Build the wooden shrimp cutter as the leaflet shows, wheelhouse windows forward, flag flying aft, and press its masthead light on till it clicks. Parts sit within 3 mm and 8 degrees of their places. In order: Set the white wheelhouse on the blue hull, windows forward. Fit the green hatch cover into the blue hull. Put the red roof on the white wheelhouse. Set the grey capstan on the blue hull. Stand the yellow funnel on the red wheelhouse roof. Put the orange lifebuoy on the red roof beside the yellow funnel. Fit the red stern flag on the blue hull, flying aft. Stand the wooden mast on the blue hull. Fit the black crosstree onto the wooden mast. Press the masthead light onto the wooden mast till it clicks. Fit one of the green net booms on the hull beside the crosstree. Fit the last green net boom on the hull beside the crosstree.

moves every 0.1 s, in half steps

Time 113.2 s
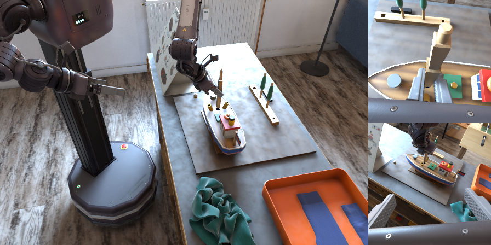C544 R446634431573552544563472428110e326623416 L535690492563576514522500403013e506591538

L500504503
hold
hold
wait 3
L501500504
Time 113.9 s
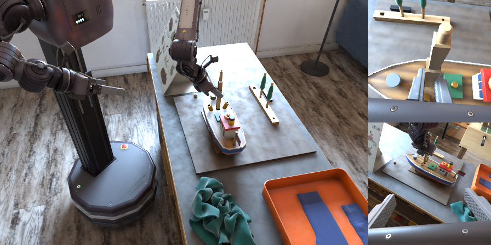C544 R446634431573552544563472428110e326623416 L535690492563576514522500402013e506591538

hold
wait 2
L498500504
hold
L498502504502500499500
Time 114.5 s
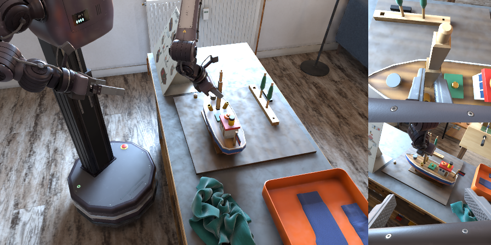C544 R446634431573552544563472428110e326623416 L535691492563576514522500402013e506592538

L498506504
L500508503
L500510503
L500516503
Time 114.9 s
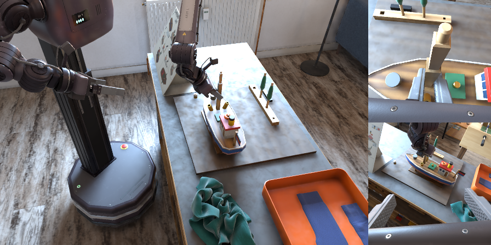C544 R446634431573552544563472428110e326623416 L535693493563576515522501403013e506593537

L500522503
L500518503
L500512503
L500506503
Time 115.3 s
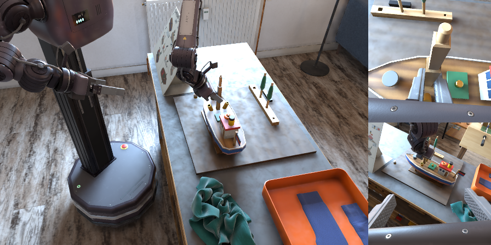C544 R446634431573552544563472428110e326623416 L535697493563576515522501402013e505595536

hold
hold
L498500504498500501511
hold
L500500503500500500500
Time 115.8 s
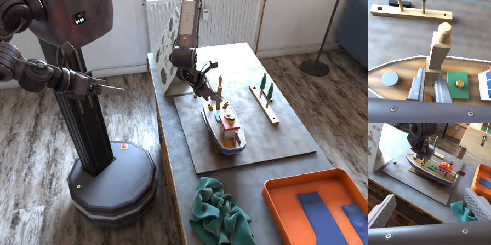C544 R446634431573552544563472428110e326623416 L535697493563576514522500402013e505595537

hold
hold
hold
hold
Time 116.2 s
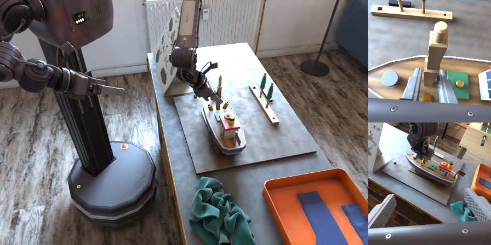C544 R446634431573552544563472428110e326623416 L535697493563576515522500402024e505596536

hold
hold
hold
hold
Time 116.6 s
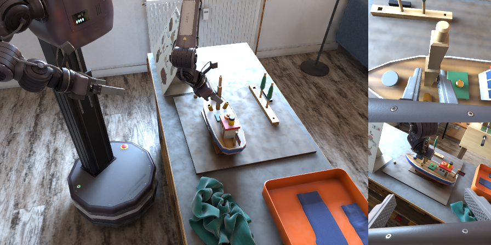C544 R446634431573552544563472428110e326623416 L535697493563576515522500402024e505596536

hold
hold
hold
hold
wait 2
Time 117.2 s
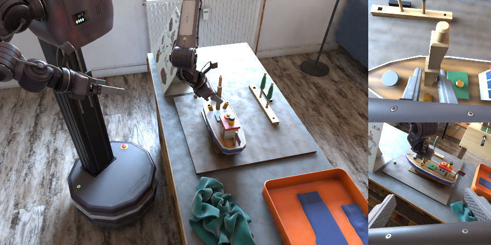C544 R446634431573552544563472428110e326623416 L535697493563576515522500402024e505596537

hold
hold
hold
L488484501
L474470498
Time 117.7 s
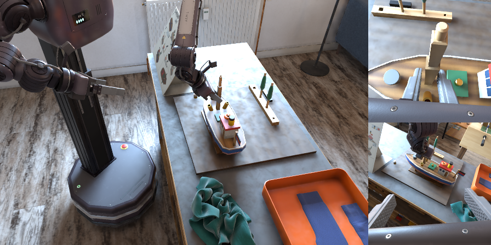C544 R446634431573552544563472428110e326623416 L533695492563576515522500402024e505595536

L464458494e497476485
L459454494e489456474
L468458496e487452470
L479472498e487464475
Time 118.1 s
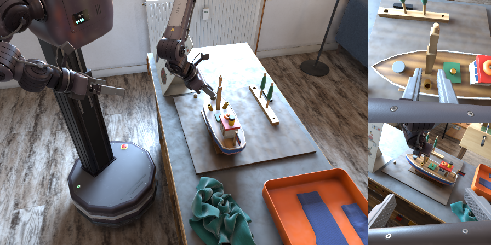C544 R446634431573552544563472428110e326623416 L526686491564576514522500402024e504587532

L488488501e491482484
Le497492495
hold
hold
